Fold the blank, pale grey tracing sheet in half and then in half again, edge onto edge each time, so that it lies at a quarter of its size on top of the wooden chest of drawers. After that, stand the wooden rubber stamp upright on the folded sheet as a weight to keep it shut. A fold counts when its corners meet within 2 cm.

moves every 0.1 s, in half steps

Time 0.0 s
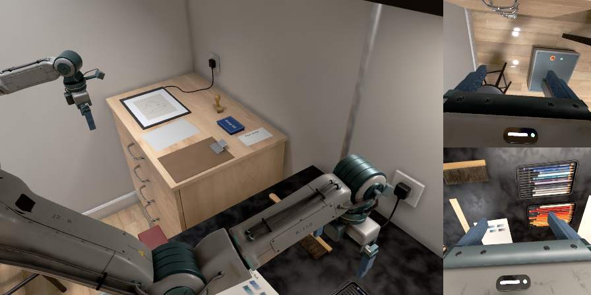C537 R556656355500600500554500416110e475625323 L372653497500600500554500416110e283615492

R499498498 L498498499
L505506503500506500500
L517518509500516500500
L539536520500532500500
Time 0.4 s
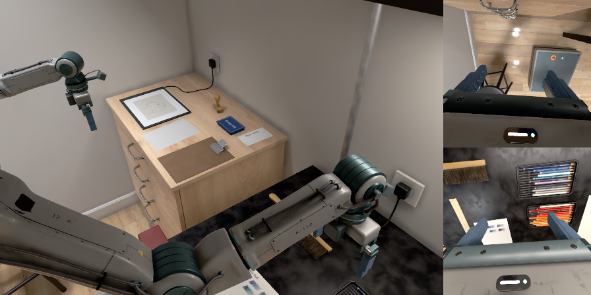C537 R556656355500600500554500416110e475625323 L373655498500600500550500413110e284618491

L562556532500546500500
L580566539500560500500
L592570544500566500500
L599566546502570499500
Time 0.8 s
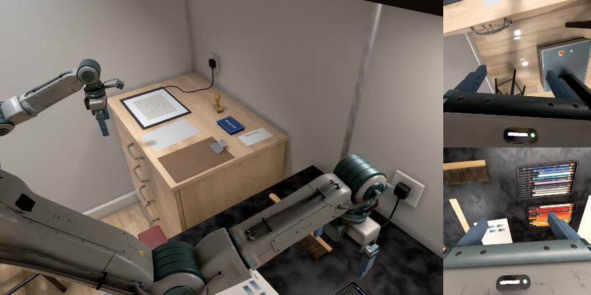C537 R556656356500600500554500416110e475625323 L386665504500600499521499402110e301637480

L602560547502572499500
L603552551502572499500
L605546552502572499500
L608540554502572499500
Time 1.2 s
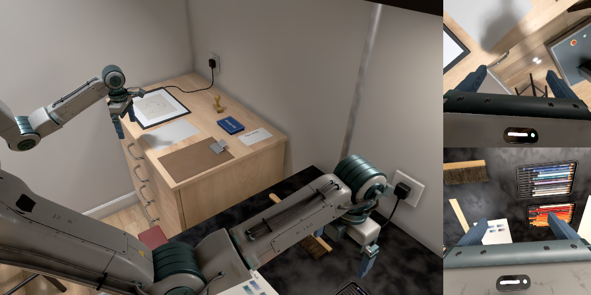C537 R556656355500600500554500416110e475625323 L402673512500600499483499401110e323647473

L610532555502572499500
L611526559502572499500
L613522558502572499500
L609520558502570499500
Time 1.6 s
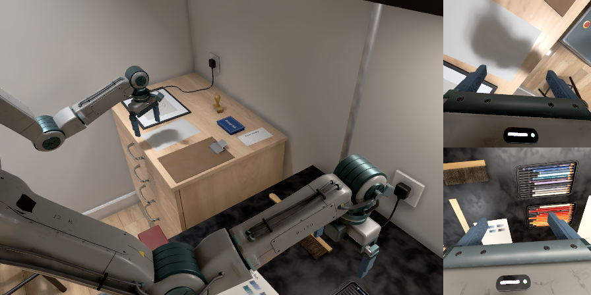C537 R556657355500600500554500416110e475625323 L419678521500600499447499415110e345647472

L604516555502566499500
L587512547502556499500
L567508536502544499500
L543506525501528498500
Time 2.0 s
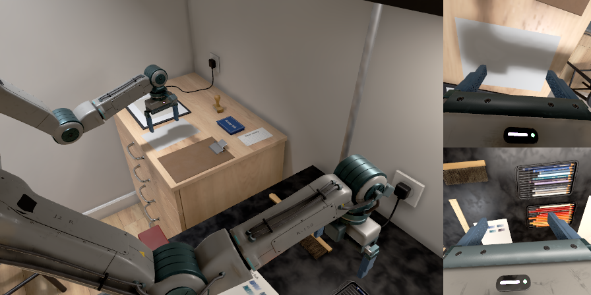C537 R556657355500600500554500416110e475625323 L433681528499600499424499435110e361642473

R496496499 L522502512501516498500
hold
hold
hold
hold
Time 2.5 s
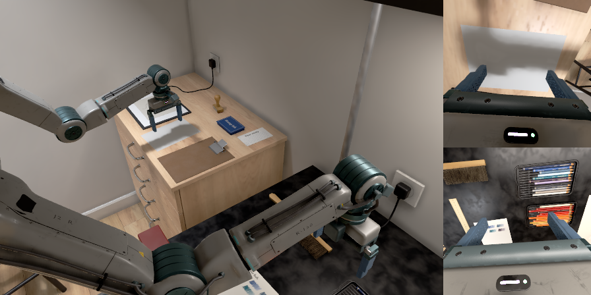C537 R556657355500600500554500416110e475625323 L435681529500600500421500438110e364641474

hold
hold
L496496501
L496494499
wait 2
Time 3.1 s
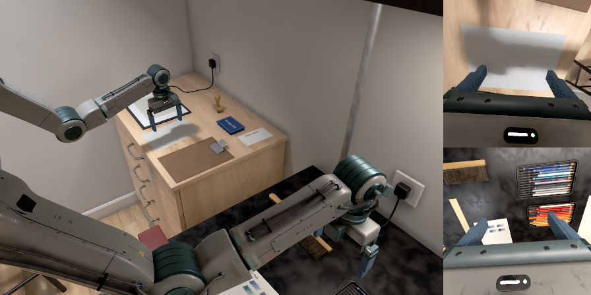C537 R556657355500600500554500416110e475625323 L435681529500600500421500438110e364641474

hold
L498500501
L500516506
L501534512
L504546513
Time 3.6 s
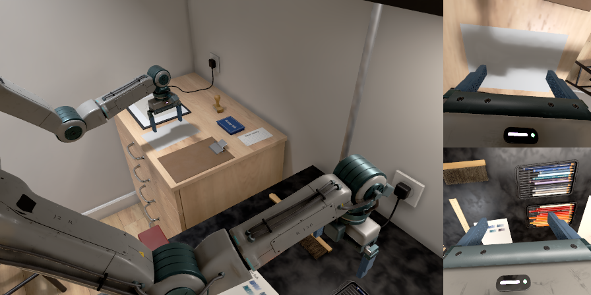C537 R556657355500600500554500416110e475625323 L435683530500600500421500438110e364641474

L504550513500502500500
L503544512
L502536508
L501528502
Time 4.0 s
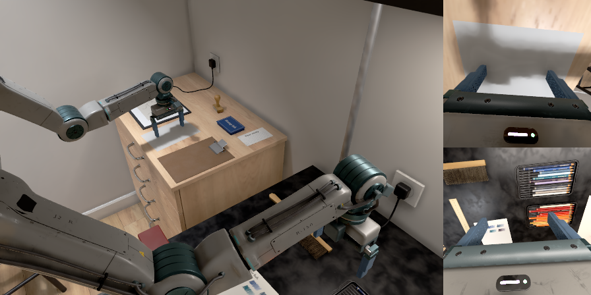C537 R556657355500600500554500416110e475625323 L436691532500600500421500439110e366640474

L500524500
L498516499
hold
hold
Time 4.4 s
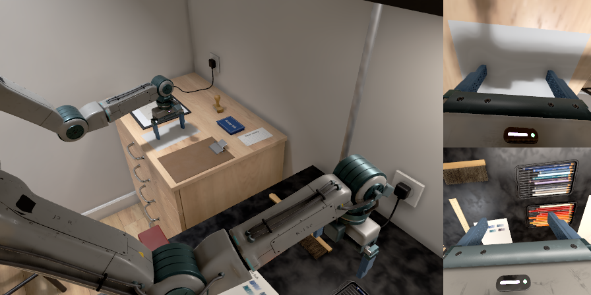C537 R556656355500600500554500416110e475625323 L436693532500600500421500439110e366640474

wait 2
L499506498500500500490
L499506498500500500490
L499506498500500500490
L498506499
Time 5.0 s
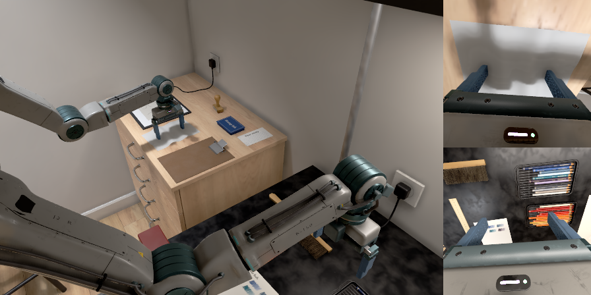C537 R556656355500600500554500416110e475625323 L436693532500600500421500439100e366640474

L498506499500500500490
L498506499500500500490
L498506499500500500490
L498506499500500500490
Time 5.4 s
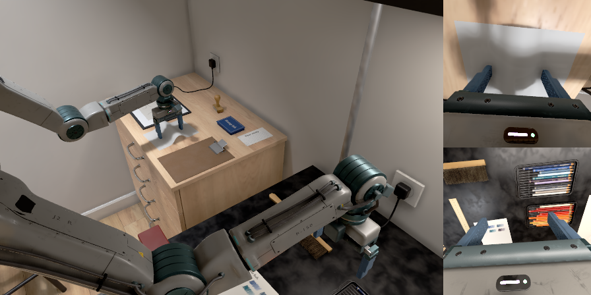C537 R556657355500600500554500416110e475625323 L436693532500600500421500439091e366640474

L498506499500500500490
L498506499500500500490
hold
L496506499500500500490
L496506499500500500490
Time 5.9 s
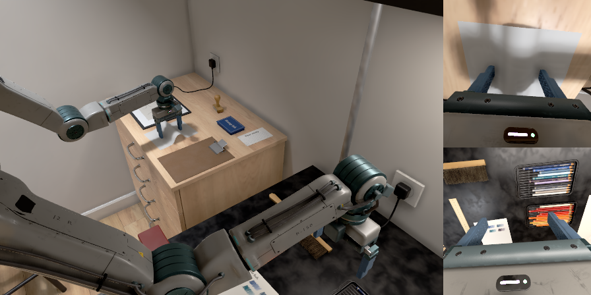C537 R556656355500600500554500416110e475625323 L436693532500600500421500439081e366640474

L496506499500500500490
hold
hold
L498506499500500500490
L498506501500500500490
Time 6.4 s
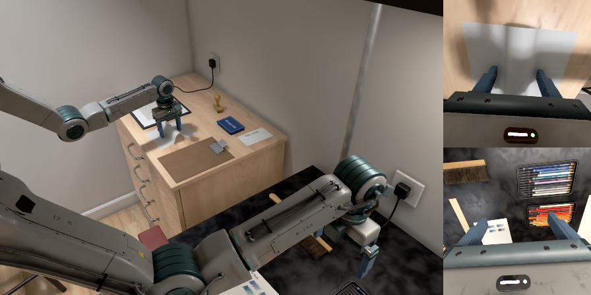C537 R556656355500600500554500416110e475625323 L436693532500600500421500439072e366640474

L498506499500500500490
hold
L498506499500500500492
hold
L498506499500498500492
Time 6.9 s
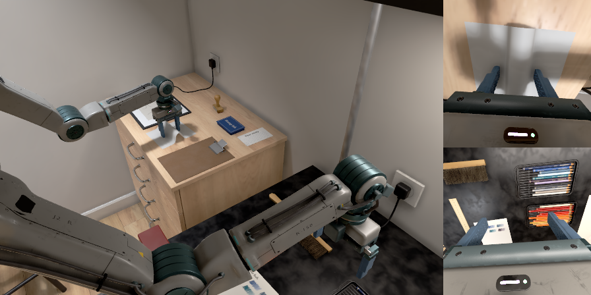C537 R556656355500600500554500416110e475625323 L436693532500600500421500439062e366640474

hold
hold
L498504499500500500495
L498498499
L498492499500500500490
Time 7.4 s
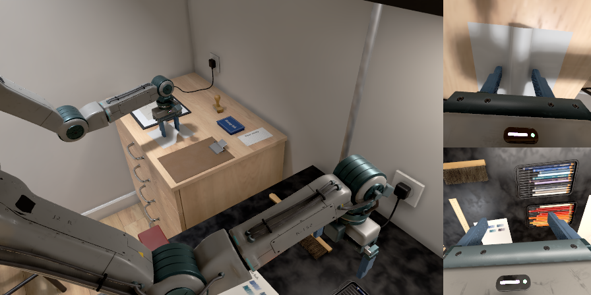C537 R556657355500600500554500416110e475625323 L436693532500600500421500438050e366640474

L498484499500500500490
L496476501500500500490
L498468499500500500490
L498464499499500498490
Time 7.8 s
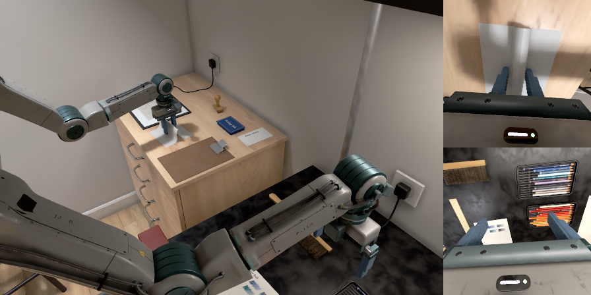C537 R556657355500600500554500416110e475625323 L436691532500600500421500438030e366640474

L498458499499500498490
L498454501500500500490
L498452501500500500490
L498450501500500500493
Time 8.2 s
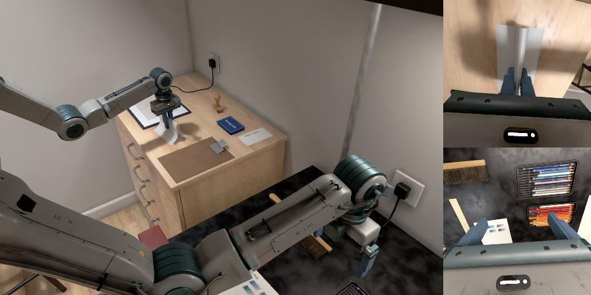C537 R556657355500600500554500416110e475625323 L436684532500600500421500439010e366639475

L498456499500500500495
L498464499
L498478499
hold
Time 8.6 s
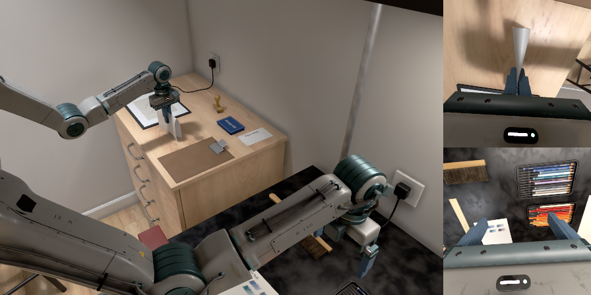C537 R556656355500600500554500416110e475625323 L436679532500600500421500439002e366639476

L498494501
hold
hold
hold
L501496502507500489500
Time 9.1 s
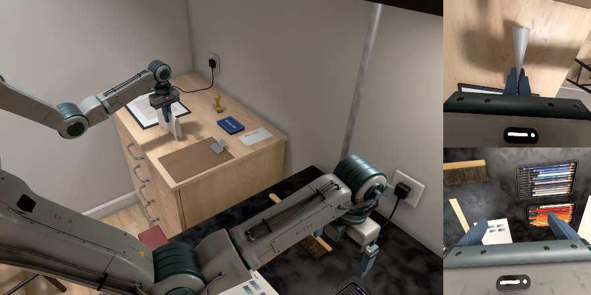C537 R556657355500600500554500416110e475625323 L436678532500600500421500439002e366639476

L506494505517500478500
L511496509524500468500
L516496512529500462500
L522498517530500460500
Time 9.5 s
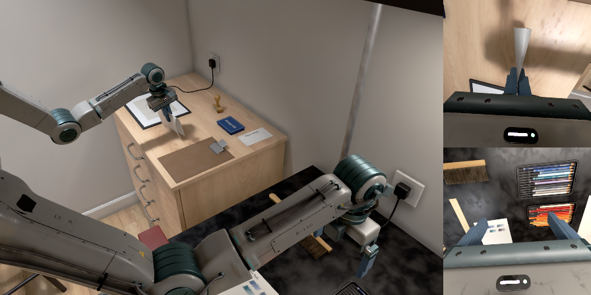C537 R556656355500600500554500416110e475625323 L438678534516598512423520440002e359642474

L524500518532500459500
L525504520532500459500
L522508518532500459500
L517510514532500459500
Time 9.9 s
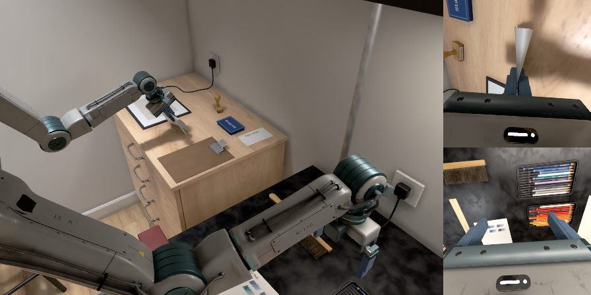C537 R556657355500600500554500416110e475625323 L442679537536589528430546445002e350647470

L511510509532500459500
L500514500529500462500
L489518493524500468500
L478524483517500478500
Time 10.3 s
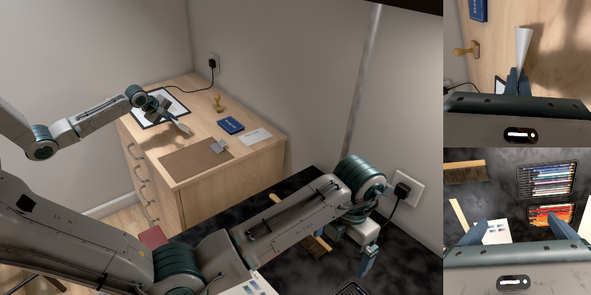C537 R556656355500600500554500416110e475625323 L442682537552575541441566454002e340651464

L470530477
L467532472
L464530471
L464528471
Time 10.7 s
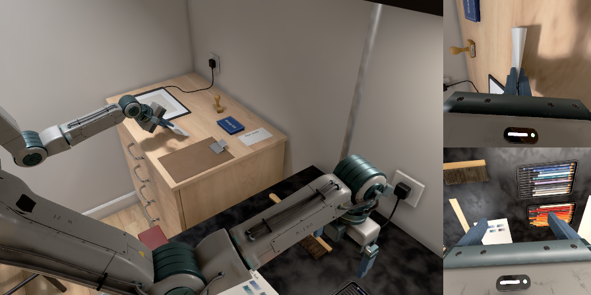C537 R556657355500600500554500416110e475625323 L437687533555572543443569456002e333654460

L465522475
L471516479
L477510484500500500510
L490498495
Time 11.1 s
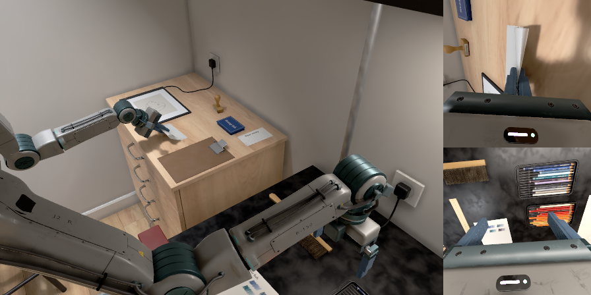C537 R556656355500600500554500416110e475625323 L433690530555572543443569456002e327655457

L503486503500500500525
L511478509
L514474511500500500520
L509474508
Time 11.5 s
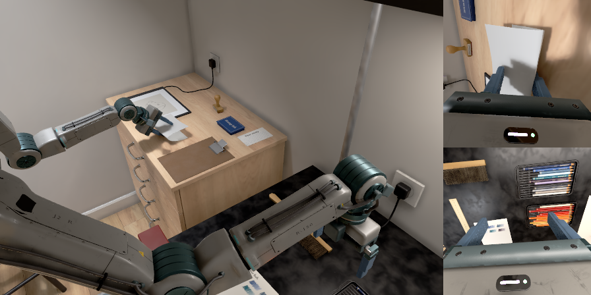C537 R556657355500600500554500416110e475625323 L434687531555572543443569456047e328654458

L502474501500500500519
R498496499 L486478489
L470484476
L457488469495500506500
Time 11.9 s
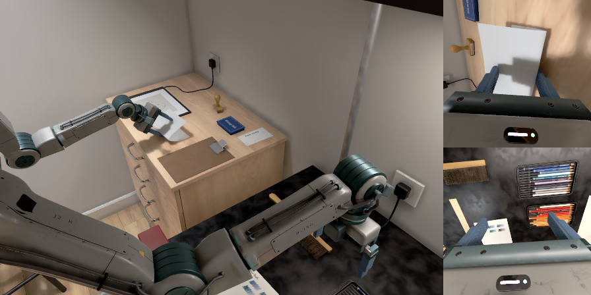C537 R556657355500600500554500416110e475625323 L433684529554572543443569456066e327654458

L452490466489500514500
L452492466478494525500
L457492469469486536540
L463490473461470543540
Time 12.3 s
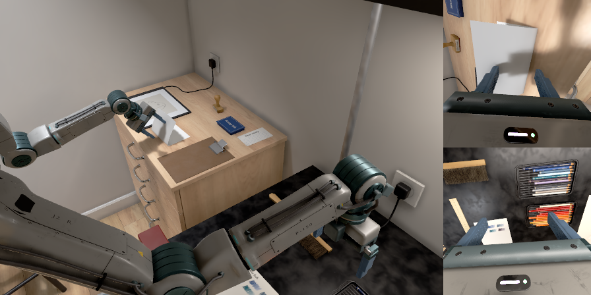C537 R556656355500600500554500416110e475625323 L425683524542583536437556446066e324654459

L469484480453456545540
L477482484448438542540
L481478487447422539540
L489476491448408530526
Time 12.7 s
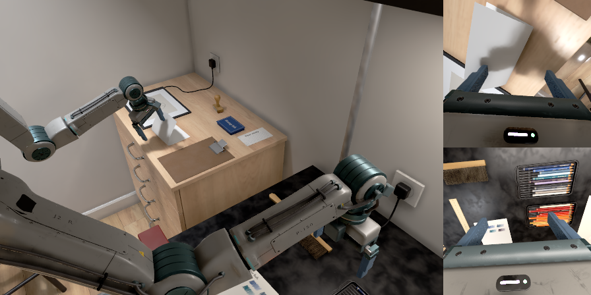C537 R556657355500600500554500416110e475625323 L422681522513597520451524416106e338652464

L493476492452396520500
L498478494462390511500
L501480498472386504500
L504484499484388501500
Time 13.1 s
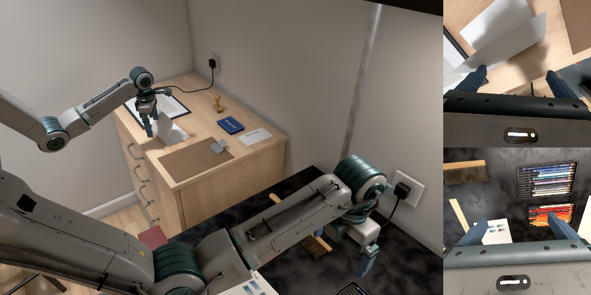C537 R556657355500600500554500416110e475625323 L422678521501600502506502400110e349647470

L504488501492392500500
L503492503496404499500
L503494503498418501500
L501496502500446500500
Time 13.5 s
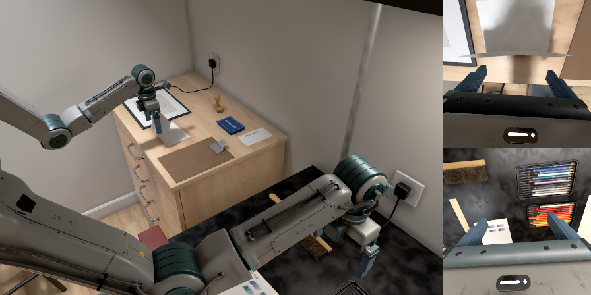C537 R556657355500600500554500416110e475625323 L423677522500600500555500416110e351646472

L500496500500470500500
hold
hold
hold
hold
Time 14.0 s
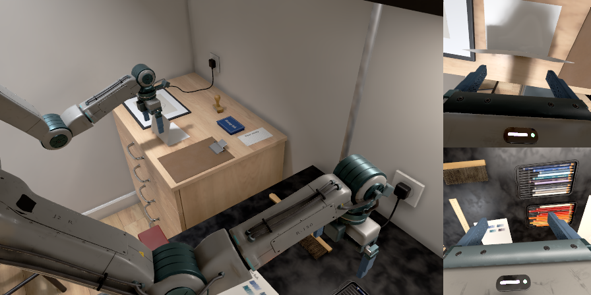C537 R556656355500600500554500416110e475625323 L423677522500600500562500421110e351646472

hold
hold
L509514508500502500500
L518530518500504500500
L531544526
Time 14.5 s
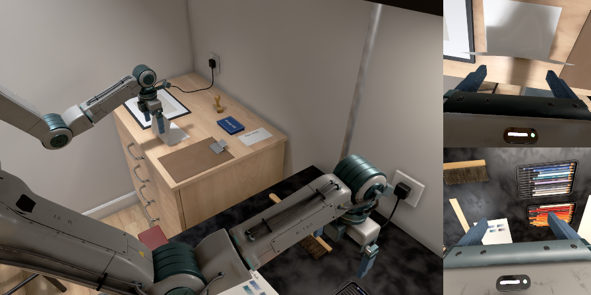C537 R556656355500600500554500416110e475625323 L424679523500600500561500421110e352646472

L538550530500504500500
L538550530
L533548526
L522544517
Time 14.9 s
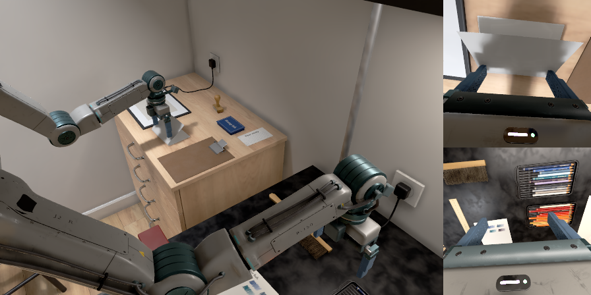C537 R556657355500600500554500416110e475625323 L430687528500600499560500420110e359643472

L513538509
L505532503
L501526502
L498518499
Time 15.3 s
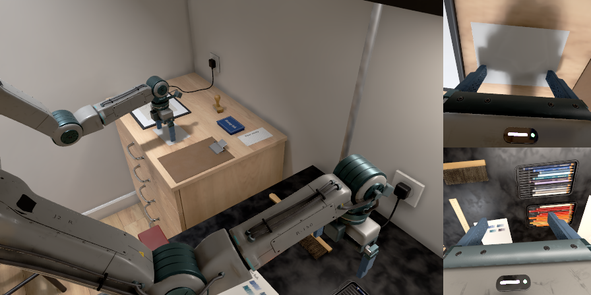C537 R556656355500600500554500416110e475625323 L432693529500600500559500420110e361643472

hold
hold
L498506499500500500500
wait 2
L498506499500500500495
L498506501500500500490
L498506501500500500490
